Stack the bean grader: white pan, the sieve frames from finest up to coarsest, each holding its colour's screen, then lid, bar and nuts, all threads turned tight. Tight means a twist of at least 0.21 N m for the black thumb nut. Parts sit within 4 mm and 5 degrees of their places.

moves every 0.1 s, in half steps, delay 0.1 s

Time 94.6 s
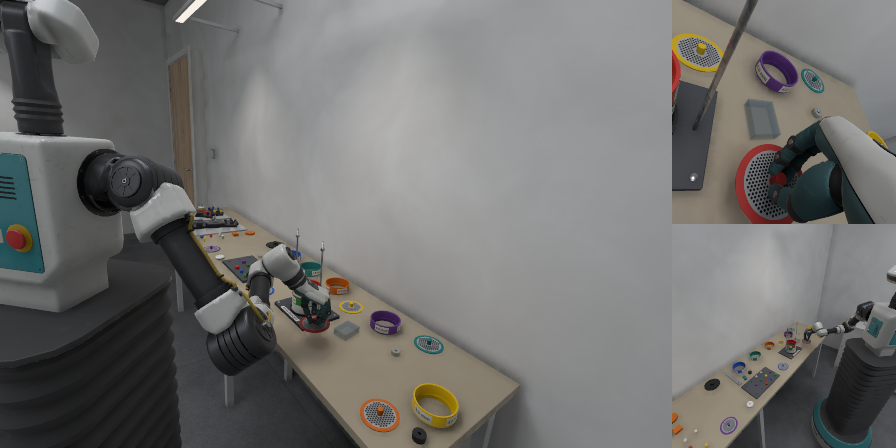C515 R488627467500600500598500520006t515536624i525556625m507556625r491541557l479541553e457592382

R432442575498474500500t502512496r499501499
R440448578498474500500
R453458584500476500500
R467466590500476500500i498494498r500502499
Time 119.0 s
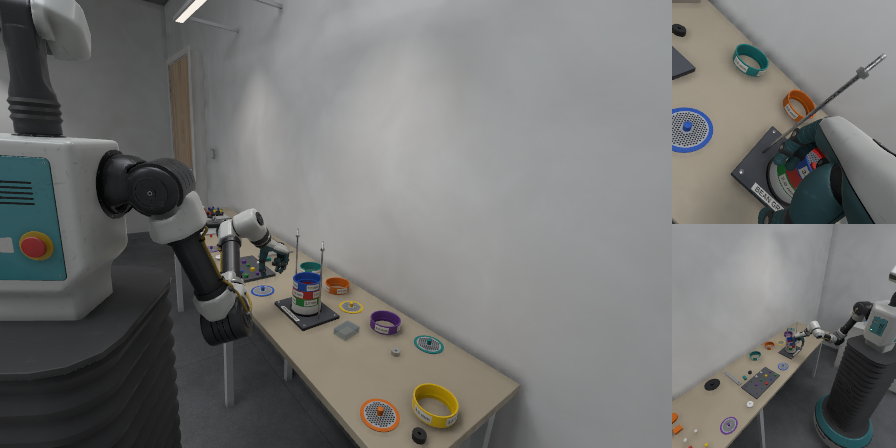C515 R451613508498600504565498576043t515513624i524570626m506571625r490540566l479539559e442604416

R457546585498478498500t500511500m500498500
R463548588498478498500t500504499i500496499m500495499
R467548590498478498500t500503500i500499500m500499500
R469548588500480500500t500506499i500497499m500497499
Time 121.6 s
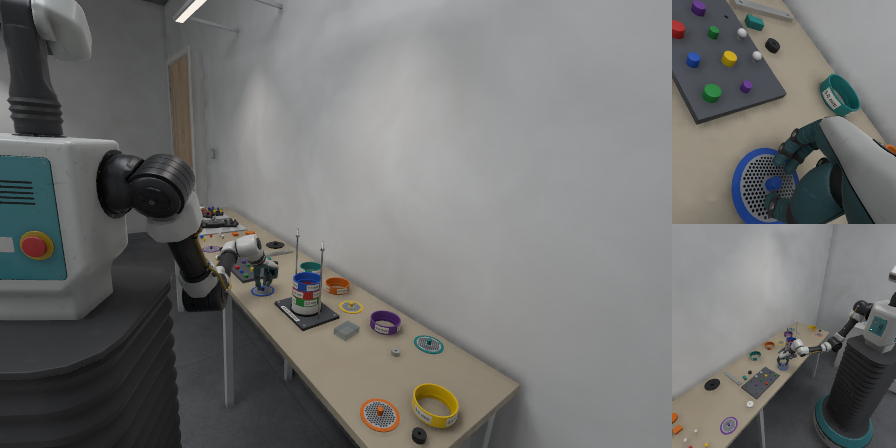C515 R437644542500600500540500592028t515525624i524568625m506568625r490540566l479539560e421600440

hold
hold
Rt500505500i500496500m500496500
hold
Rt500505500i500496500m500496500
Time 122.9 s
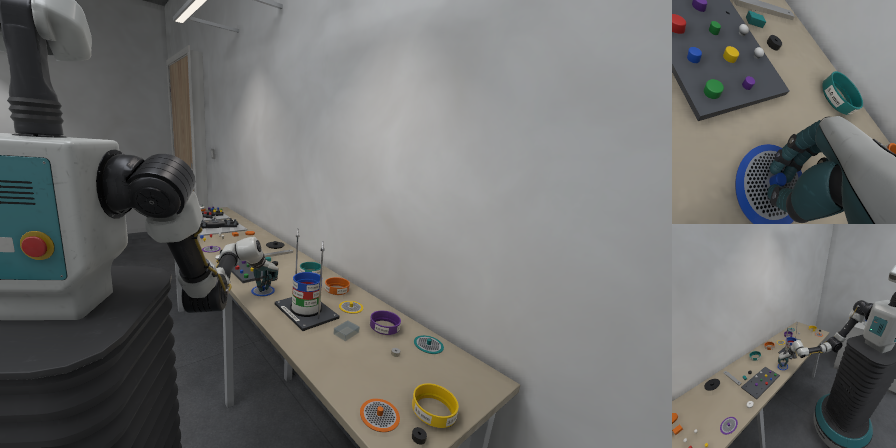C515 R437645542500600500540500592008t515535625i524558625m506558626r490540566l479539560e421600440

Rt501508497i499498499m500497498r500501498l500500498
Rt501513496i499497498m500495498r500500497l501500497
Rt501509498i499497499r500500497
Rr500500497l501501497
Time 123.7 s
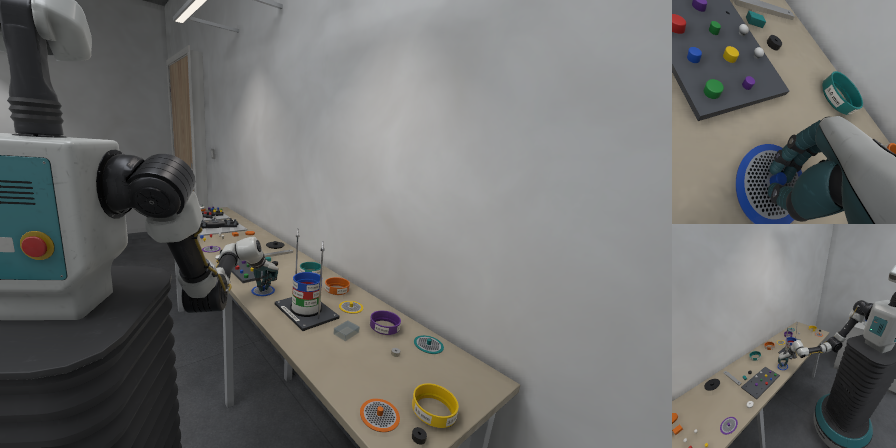C515 R437645542500600500540500592006t515536624i524558625m506558625r490540561l479540555e421600440

R503430492r500501497l500500498
R507428481500502500500t501509497l500501498
R520430456500508500500
R534428430500514500500i499495498r499501499
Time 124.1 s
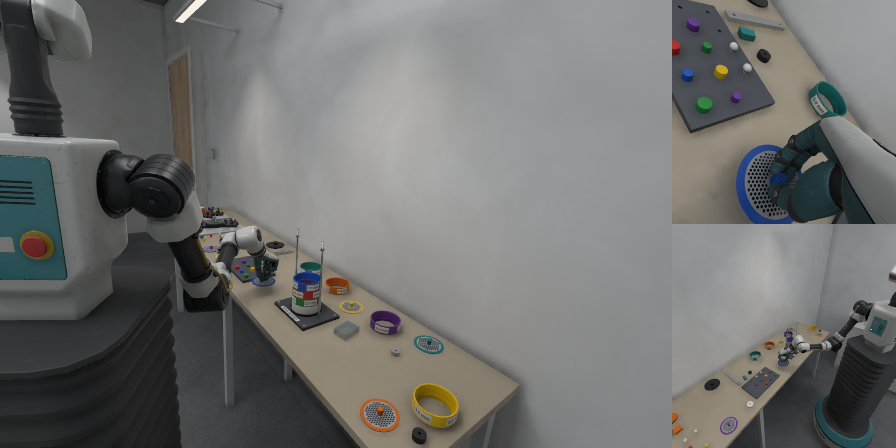C515 R438631540499600500541500591006t515537624i524558625m506558625r490541558l479540552e423600438

R541430415498516500500t501510497m499494498r499501499l500501499
R542432409498516500500
R545434410498516500500r500501499l500501499
R551438412500516500500
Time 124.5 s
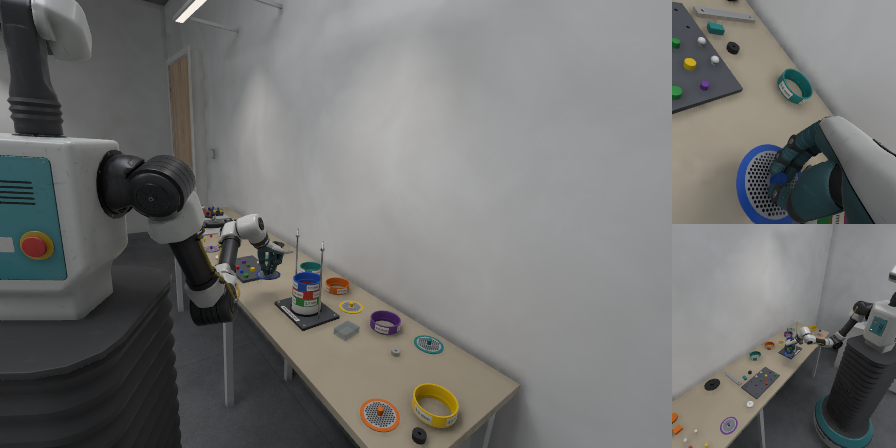C515 R446618522500600500551500586006t515537624i524557625m506557625r490542557l478541551e434603427

R558446420500516500500m500495497r500501499
R565458431498516500500
R570468452498514500500
R575476471498514500500
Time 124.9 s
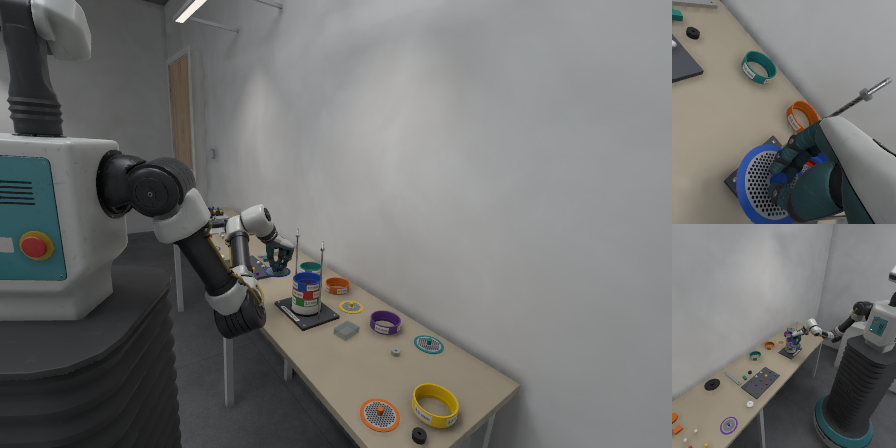C515 R457609508500600501559500581006t515537624i524557625m506557625r490543556l478542551e452599418

R580484493500512500500
R589488515500512500500
R577498525500510500500
R553508522500508500500
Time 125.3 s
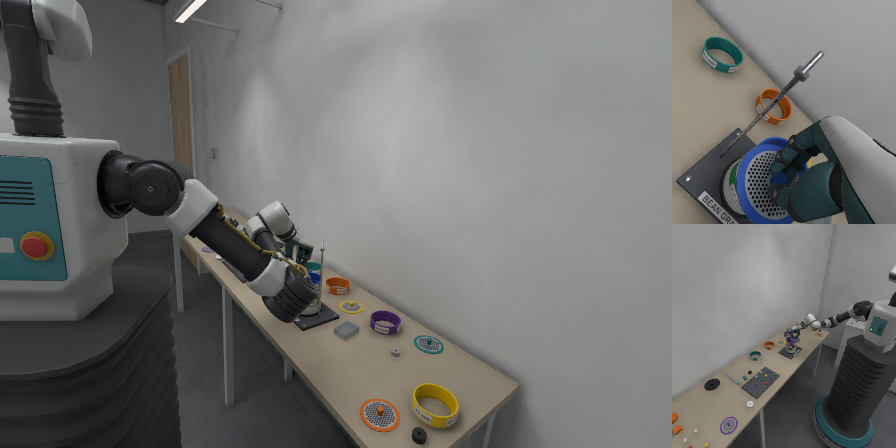C515 R477605506500600500567500574006t515537624i524557625m506557625r490543556l478542551e483575412

R526518514
R507524507
R498520502
R498508500t500510497
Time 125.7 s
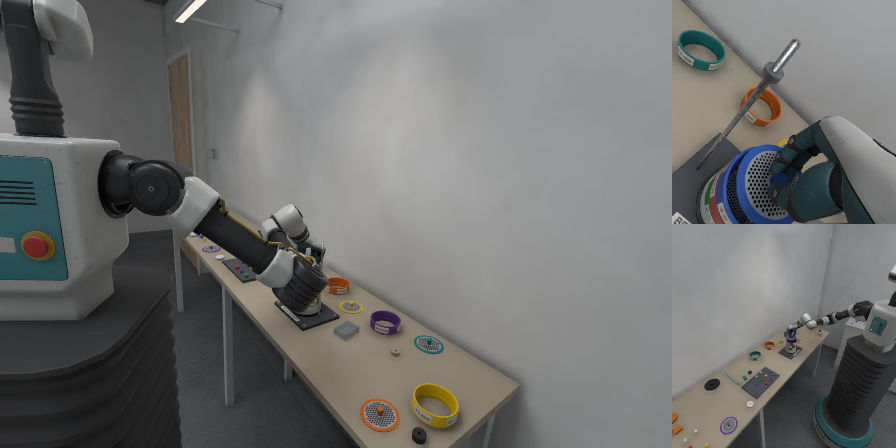C515 R482609509499600500569500573006t515537624i524557625m506557625r490543556l478542551e482577412

hold
hold
hold
hold
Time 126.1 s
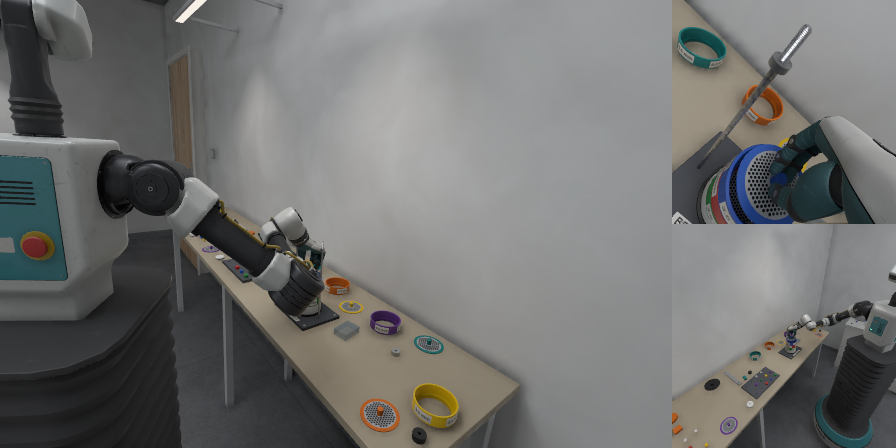C515 R482611509500600500569500573006t515537624i524557625m506557625r490543556l478542551e481578412

hold
R496496501
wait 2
R496502499501500496500
R494506497503500494500
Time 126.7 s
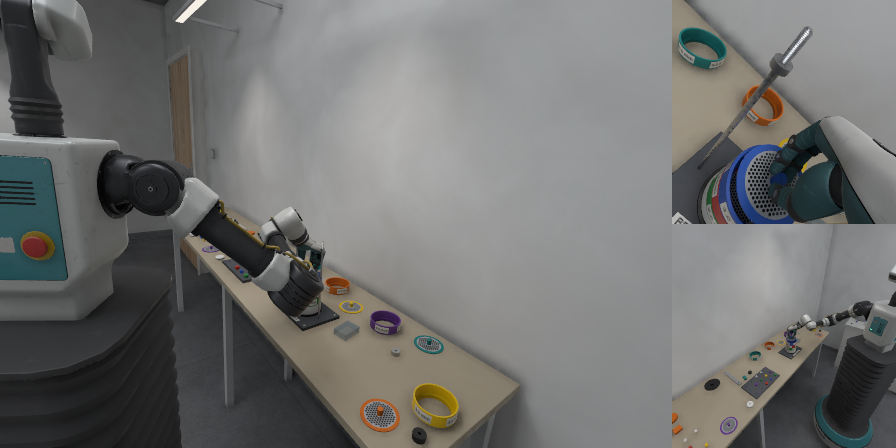C515 R482611509500600500569500573006t515537624i524557625m506557625r490543556l478542551e480579412

R492516497
R496522499
R498528500
R498528500
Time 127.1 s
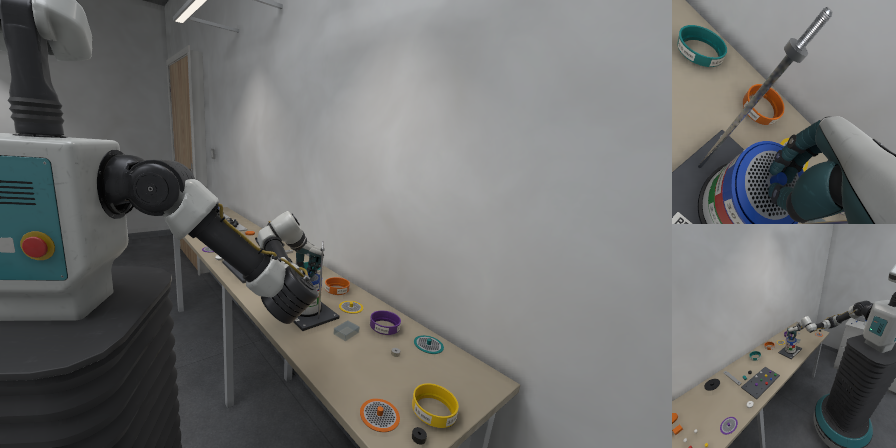C515 R482615509502600502569497573006t515537624i524557625m506557625r490543556l478542551e476584411

R498522500
R498514500
R498506500
hold
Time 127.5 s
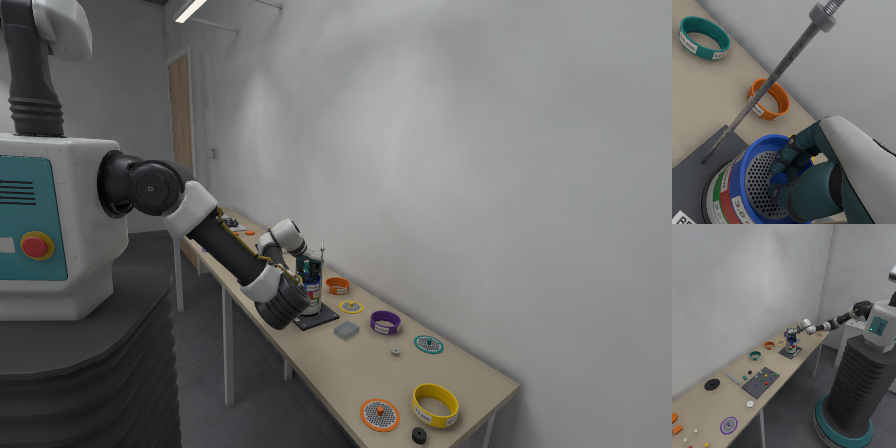C515 R482619509502600502569497572006t515537624i524557625m506557625r490543556l478542551e474586411

hold
R498498500t500505498i499497499m500497499
R498494500t501500500i500499500m500499500
R496476499t500498500i500502500m500502500
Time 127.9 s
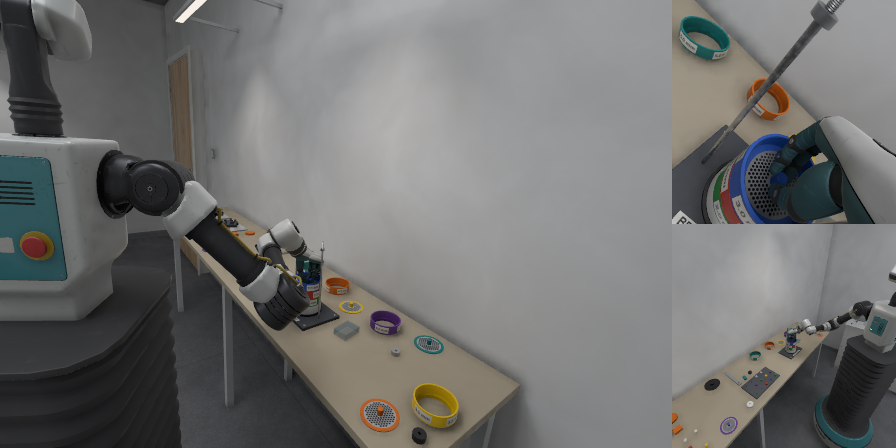C515 R482619509502600502569497572006t515536624i524557625m506557625r490543556l478542551e474586411

R496454499t500496500i500504500m500504500
R498444502t500490500i500511500m500511500r500499502l500499501
R501448506t500478500i500522500m500523500r500497503l501497503
R509452520498496502500t500469500i500528500m500529500r500498506l500499504
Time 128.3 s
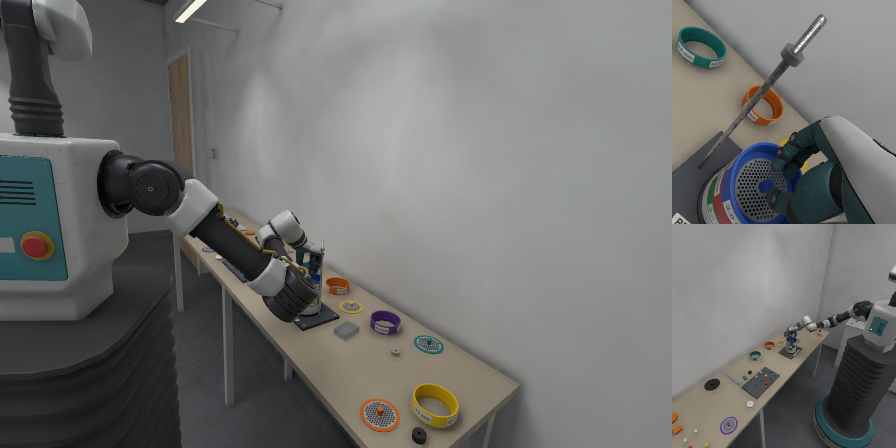C515 R482611509502600502569497573021t515529624i524565625m506565625r490542557l478541551e478581412

R517454539498494502500t500466499i500536499m500533500r500499504l500499503
R529456563498492502500t500474499i500527499m500526500r500500503l501500506
R535458576500490502500t500485498r500500502
R532466569500490502500t500494499r500500502
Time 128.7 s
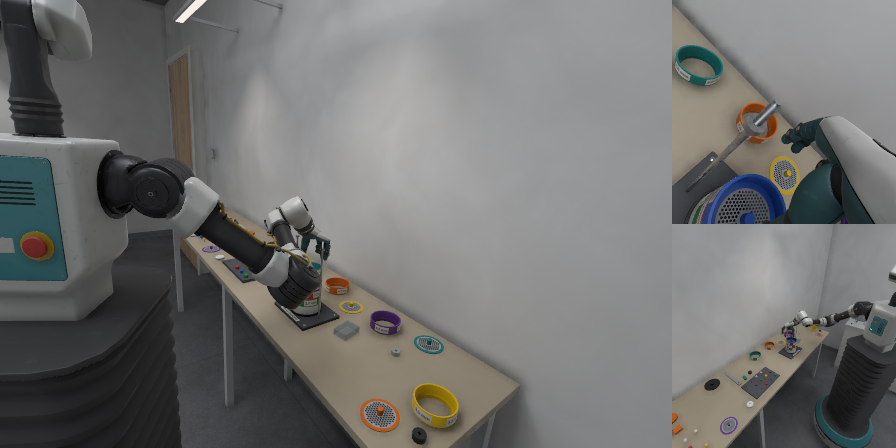C515 R487602518501600500565499576096t515491624i524605625m506603626r490540562l479539557e479578420

R525476552r500500502l500500501
R514488528500496500500r500500502
Rr500500502
R498496498r500500502
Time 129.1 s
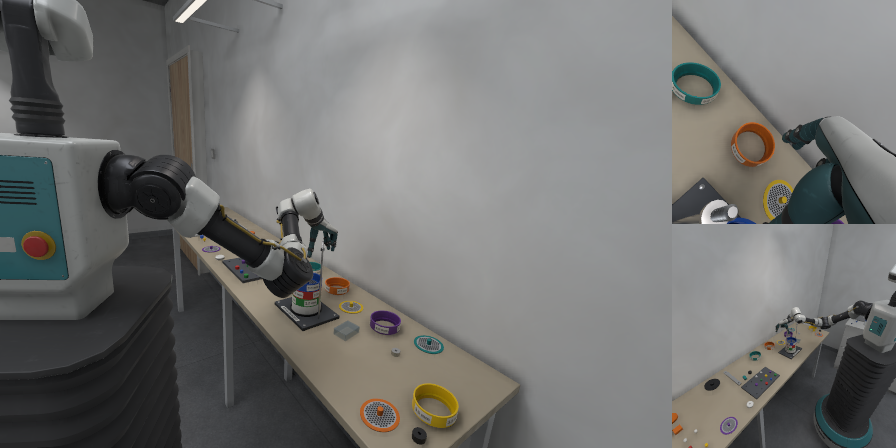C515 R492599528499600500562501579096t515488623i524604625m506606625r490540565l479539559e473579433

hold
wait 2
R498496500
R500496498
hold
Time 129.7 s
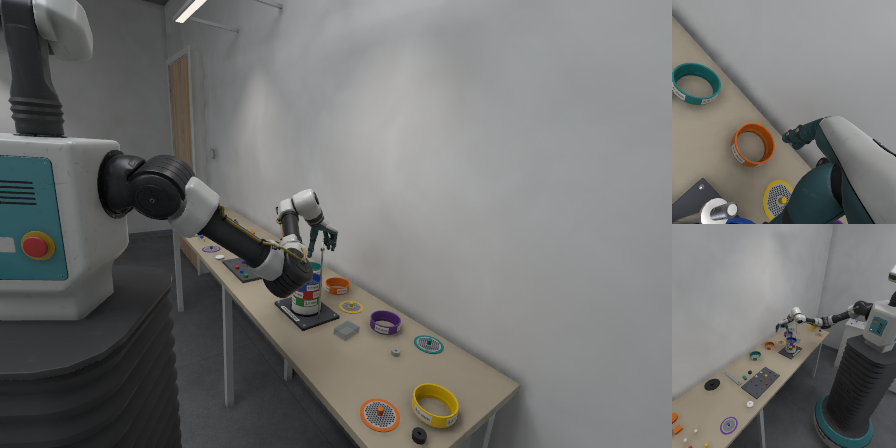C515 R492598528500600500562500579096t515488623i524604625m506606625r490540566l479539559e473579432

hold
hold
B499499498
B497494491
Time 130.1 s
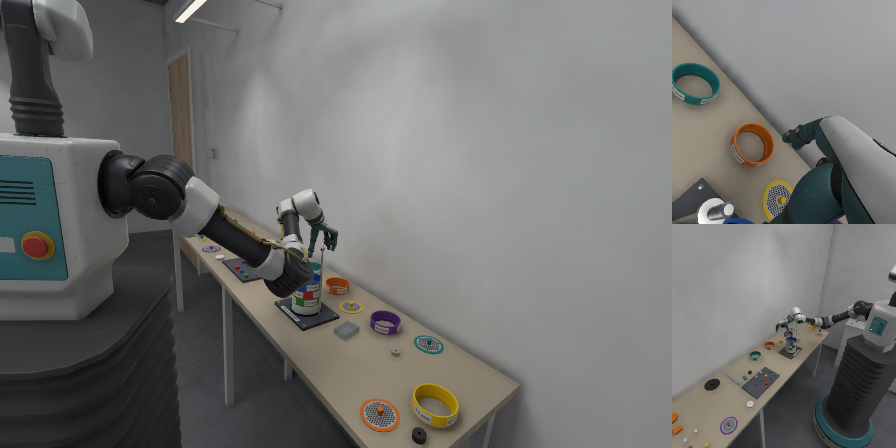C515 R492598528500600500562500579096t515488623i524604625m506606625r490540566l479539559e474579432

B494488481
B491483471
R505498495 B487478463
B484473455
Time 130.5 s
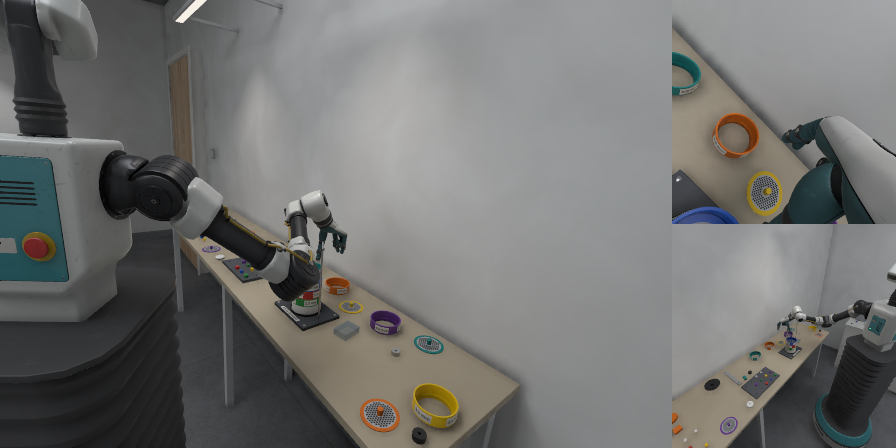C515 R503599520500600500566500575096t515488623i524604625m506606625r490540566l479539559e480578425

B482469449
B481467444
B480466442
B479465440
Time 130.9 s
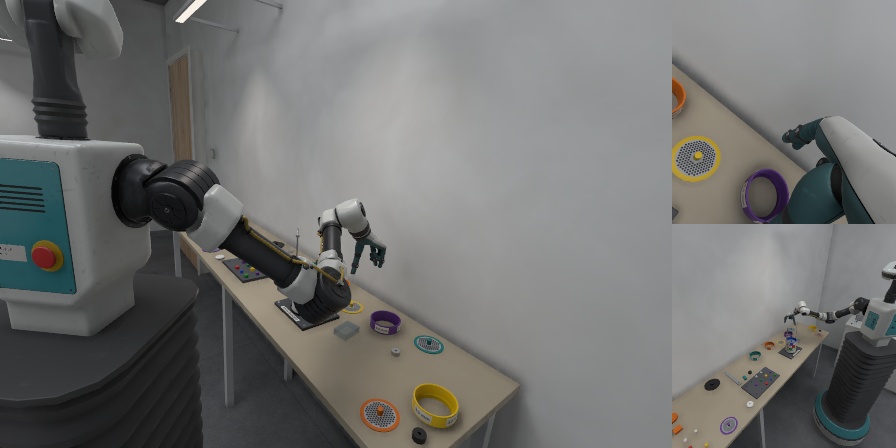C515 R534599492500600500576500565096t515488623i524604625m506606625r490540566l479539559e497578402

B479464440
B481466444
B482468447
B483472452
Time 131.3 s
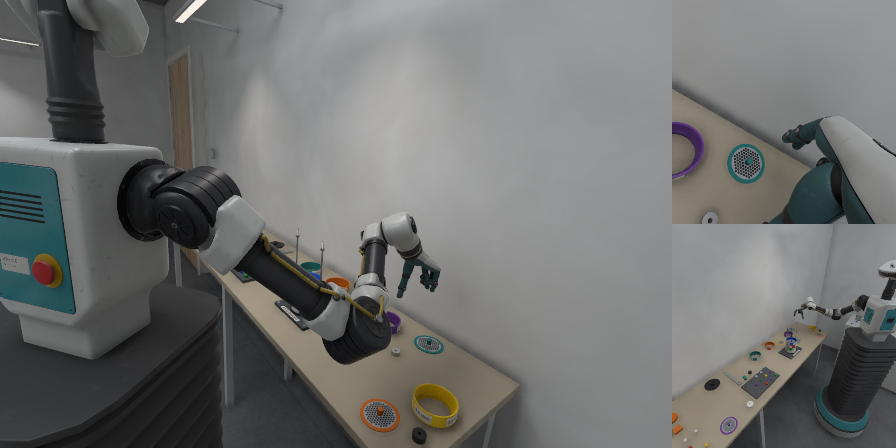C515 R568599449500600500588500548096t515488623i524604625m506606625r490540566l479539559e515579366

B486476459
B489481468
B493487477
B496492487
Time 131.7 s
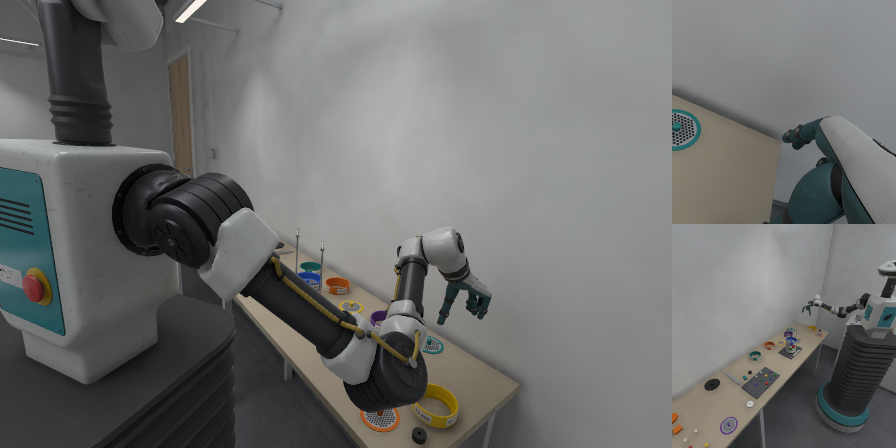C515 R582598424500600500592500539096t515488623i524604625m506606625r490540566l479539559e520579350

hold
hold
hold
hold
